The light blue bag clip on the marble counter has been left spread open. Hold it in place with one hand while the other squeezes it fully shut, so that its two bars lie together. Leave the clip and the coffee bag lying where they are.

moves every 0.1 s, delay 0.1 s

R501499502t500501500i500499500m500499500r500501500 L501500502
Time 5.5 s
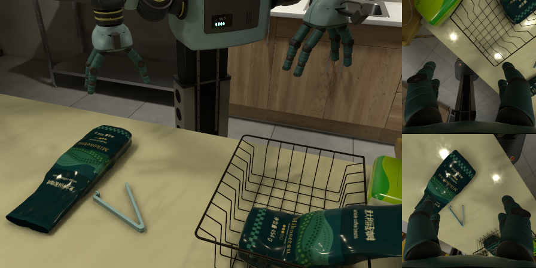C531 R452578440500600500591500540112t519434631i519566631m481566631r481434631e407518503 L563562425500600500409500460112t519566631i519434631m481434631r481566631e586521497

R502503495t500512500i500488500m500488500r500512500
R504510484
R506519470t500511500i500489500m500489500r500511500 L500499502
R508526459t500510499i500490499m500490499r500510499
R509530455499501500500t500511500i500490500m500490500r500510500
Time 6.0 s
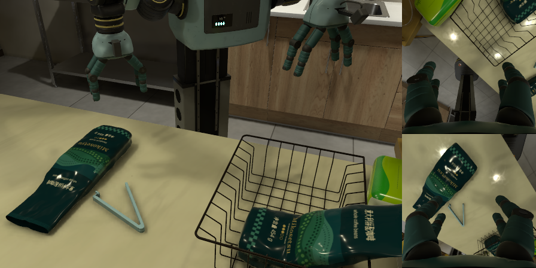C531 R453582434500600501591500541091t519447631i519554632m481554632r481446632e407520497 L563562425500600500409500460112t519566631i519434631m481434631r481566631e586521497

R510532456t500511500i500489500m500489500r500511500
R508533458t500512500i500489500m500489500r500511500e508592455
R507537459499502500500t500512500i500489500m500489500r500511500e518607459
R507542460t500512500i500489500m500489500r500511500e527597465
R509547462t500505500i500489500m500489500r500511500e533573471
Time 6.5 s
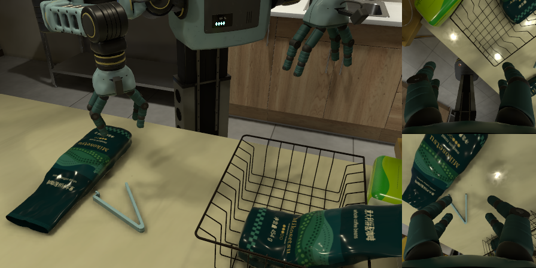C531 R455595416501600501592499539058t519465631i519539631m481539631r481461631e409547478 L563562425500600500409500460112t519566631i519434631m481434631r481566631e586521497

R511550465t500504500i500495500m500495500r500505500
R510553471i500495500m500495500r500505500
R508553478498501501500t500506499i500494499m500494499r500506499
R504545487t500501500i500498500m500498500r500502500
R502533494
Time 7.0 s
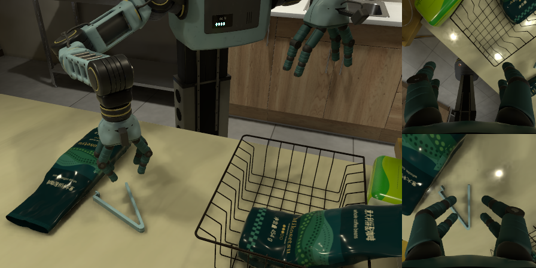C531 R458616403500600501592499538040t519472631i519529631m481529631r481471631e421569469 L563562425500600500409500459112t519566631i519434631m481434631r481566631e586521497

R500518498i500501500m500501500r500499500 L500500503
hold
hold
R501500501
hold
hold
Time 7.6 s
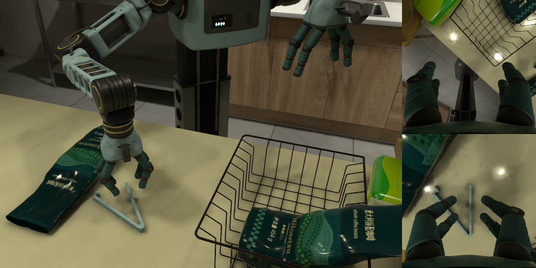C531 R459622401500600500593500538042t519471631i519529631m481529631r481471631e422572469 L563562425500600500409500460112t519566631i519434631m481434631r481566631e586521497

hold
R501498502
R501498503
hold
hold
R500498502
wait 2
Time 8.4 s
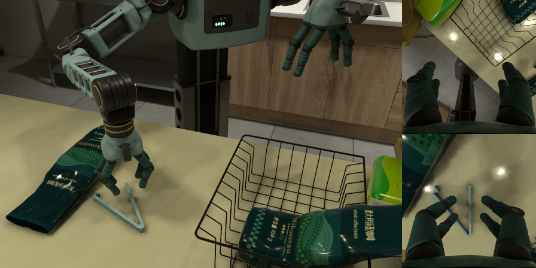C531 R459622401500600500593500538042t519471631i519529631m481529631r481471631e422572469 L563562425500600500409500460112t519566631i519434631m481434631r481566631e586521497

R501503502t500503500i500497500m500497500r500503500
R502508503t500505500i500495500m500495500r500505500
R502514503t500505500i500495500m500495500r500505500
R501517503t500505500i500495500m500495500r500505500
R500516502t500505500i500495500m500495500r500505500
R500512502t500504499i500494499m500494499r500506499
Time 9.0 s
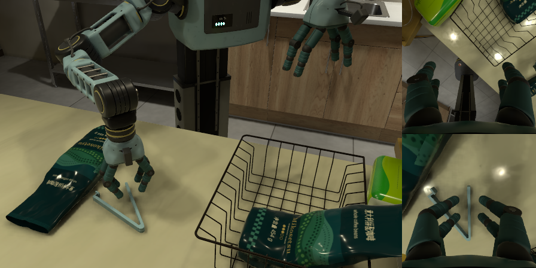C531 R459626402500600500593500538032t519476631i519524631m481524631r481476631e422573469 L563562425500600500409500460112t519566631i519434631m481434631r481566631e586521497

Rt500512496i500482494m500482494r500518494
R501503502t500505499i500493498m500493498r500507498
Rt500498501i500502501m500502501r500498501
hold
R500499501
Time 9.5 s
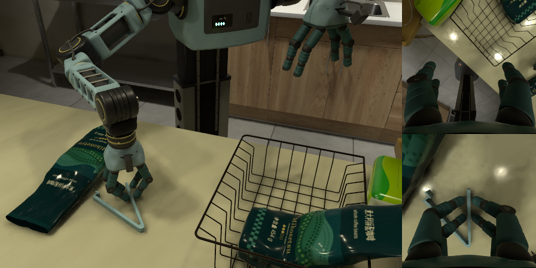C531 R459629402500600500593500538013t519484630i519513629m481513629r481486629e422574470 L563562425500600500409500460112t519566631i519434631m481434631r481566631e586521497

hold
Rt500505500i500496500m500496500r500504500 L496501502498502500500t500488500i500512500m500512500r500488500
R501499502t500505500 L488504502496505501500
Rt500505500 L478508501494509502500t500489500i500511500m500511500r500489500
Rt500505500i500496500m500496500r500504500 L470511501492512502500t500489499i500510499m500510499r500490499
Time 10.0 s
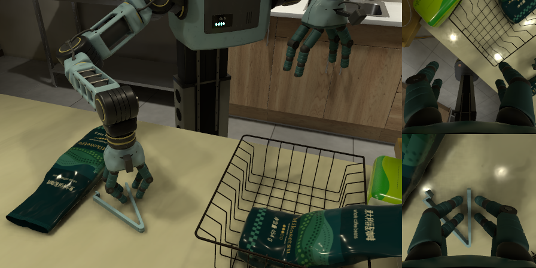C531 R459629402500600500593500538017t519483631i519517631m481517631r481483631e423574470 L562562425500600499408499461099t519557632i519442632m481442632r481558632e587520498

Rt500505500i500496500m500496500r500504500 L465513500490514503500t500489500i500511500m500511500r500489500
Rt500505500i500496500m500496500r500504500 L462515500489515503500t500489500i500511500m500511500r500489500
Rt500505500i500496500m500496500r500504500 L461516500489516504500t500488500i500512500m500512500r500488500
Rt500505500i500496500m500496500r500504500 L461516500489516503500t500488500i500511500m500511500r500489500
R501499503500497500500t500503500i500496500m500496500r500504500 L461517500488516504500t500488500i500511500m500511500r500489500
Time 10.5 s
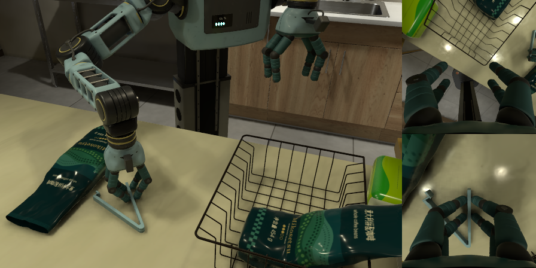C531 R459629402500600500593500538005t519490631i519511631m481511631r481489631e423574470 L548568424496599486402493480069t519541631i519457631m481457631r481543631e589520498

R502499504500492500500t500499500i500501500m500501500r500504500 L462517499488516503500t500488500i500512500m500512500r500488500
R502499506500486500500t500503499i500496499m500497499r500503499 L462518499489516504500t500495500i500512500m500512500r500488500
R503499508500481500500t500507497i500491496m500492496r500507496 L463519499489516504500t500495500i500505500m500505500r500495500
R503499509500478500500t500510496i500486494m500486494r500511495 L463520499489516504500i500505500m500505500r500495500
R503498510500476500500t500509496i500486494r500511495 L464520500488516503500t500495499i500505499m500505499r500495499
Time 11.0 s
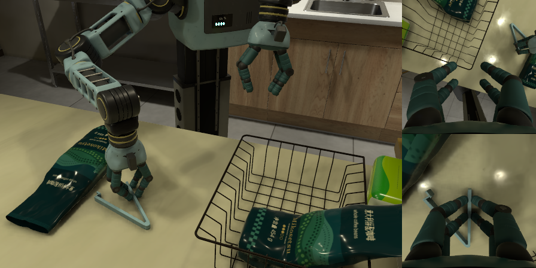C531 R460629403500600500587500549002t519492631i519511631m481510631r481491631e422574470 L532575423487595473401487503039t519527631i519472631m481472631r481528631e588523497

R503498510500476500500r500511495 L464521500488517503500t500499500i500501500m500501500r500499500
R503498510500476500500 L464522500488517503500i500501500m500501500r500499500
R503499510500476500500 L465523499489516504500
R504499510500475500500 L466524499489516503500
R504499510500475500500 L467526499489516503500
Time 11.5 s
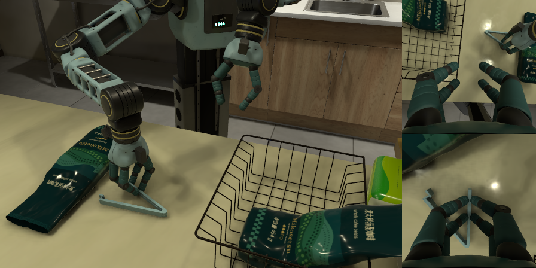C531 R461629407500600500566500575001t519493631i519510631m481509630r481491631e420571471 L517584422476590463405486528034t519525631i519474631m481474631r481526631e586528495

R503499510500475500500 L468527499488516503500
R504499510500476500500 L469528499488516504500
R504499510500476500500 L470529499488516504500
R504499510500476500500 L472531500488516504500
R503499509500475500500 L474533500488516503500
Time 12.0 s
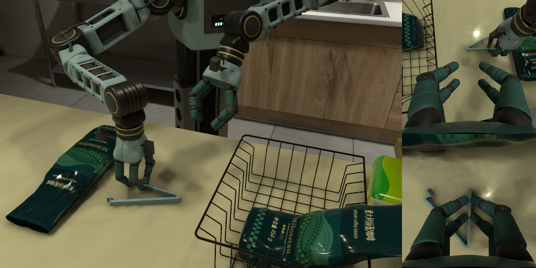C531 R462629410500600500536500593001t519493631i519510631m481509630r481491631e418569472 L503595421463582457415488550034t519525631i519474631m481474631r481526631e582535493

R503499510500475500500 L477535500488516503500
R503499510500475500500 L480537500488516503500
R503500510500476500500 L483539500489516503500
R504500510500476500500 L487541500489516503500
R504500509500478500500 L492538500490514503500
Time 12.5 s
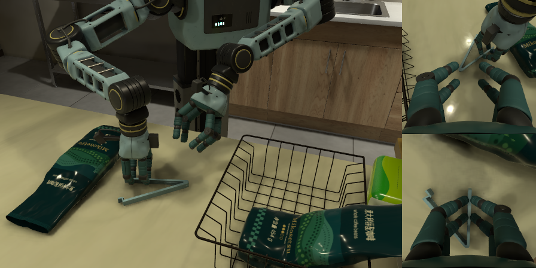C531 R463629413500600500502500600001t519493631i519510631m481509630r481491631e416567473 L493609420449574455429494570034t519525631i519474631m481474631r481526631e579547491

R503499507500482500500 L497531501491511502500
R502499505500488500500 L500521502494507501500
L501511502496504501500
hold
hold
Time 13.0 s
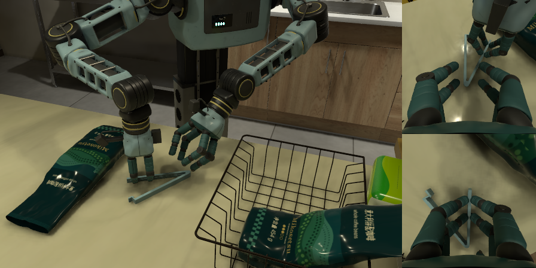C531 R464629416500600500479500598001t519493631i519510631m481509630r481492631e415566474 L490620420441567456440500580034t519525631i519474631m481474631r481526631e578558492

hold
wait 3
L500498503
L500498504
hold
L501499503
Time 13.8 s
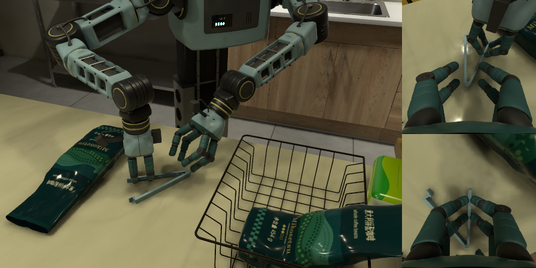C531 R464630416500600500478500598001t519493631i519510631m481509630r481492631e415566474 L490620420440567456440500580034t519525631i519474631m481474631r481526631e578558492

L501499502
hold
hold
Rt500505498i500492497m500494498r500506497 L501502500t500498499i500503499m500503499r500497499
Rt500501500i500499500m500499500r500501500 L501506498t500495499i500508498m500508498r500492498
Rt500498500i500502500m500502500r500498500 L501511498t500499500i500502500m500502500r500498500
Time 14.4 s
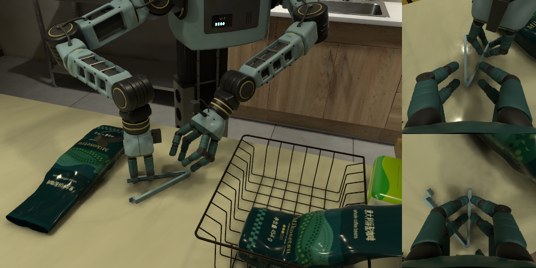C531 R464630416500600500478500598001t519493631i519510631m481509631r481491631e415566474 L491621420440567456440500580032t519524631i519476631m481476631r481524631e578558492

R500498502t500496500i500504500m500504500r500496500 L501514499t500496500i500506499m500506499r500494499
R500495502t500489500i500509500m500509500r500491500 L501513500t500499500i500501500m500501500r500499500
R500491501t500487500i500512500m500512500r500488500 L501511502t500496499i500506499m500506499r500494499
R501487501t500491500i500507500m500508500r500492500 L501506502t500496500i500503501m500503501r500497501
R501485500500498500500m500504500
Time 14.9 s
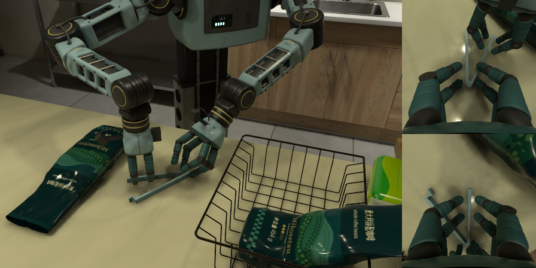C531 R464628416500600500478500598023t519481631i519520632m481519631r481482631e415565474 L491626419440567456440500580022t519520630i519482630m481482630r481518630e576563493

R503484497500495500500t500488500i500512500m500512500r500487500 Lt500497501i500503501m500503501r500498501
R504486493500492500500t500476500i500523500m500524500r500476500 Lt500496500i500504500m500504500r500496500
R506491490500489500500t500470500i500530500m500531500r500469500 Lt500496500i500505500m500505500r500495500
R507495487500488500500t500478499i500523499 Lt500495500i500505500m500505500r500495500
R508499487500488500500m500514499 Lt500496500i500504500m500499500r500501500
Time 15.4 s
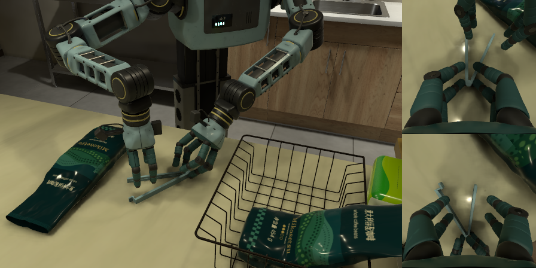C531 R466623413500600500469500595073t519454632i519544632m481544632r481456632e416566472 L491626419440567456440500580011t519514631i519487631m481486631r481515631e576563493

R508502487500488500500 Lt500496500i500505500m500499499
R507504490500490500500 Lt500496500i500505500m500499499
R504504493499492500500 Lt500496500i500505500
R502502497 Lt500496500i500505500
Lt500499500i500501500m500501500r500498500
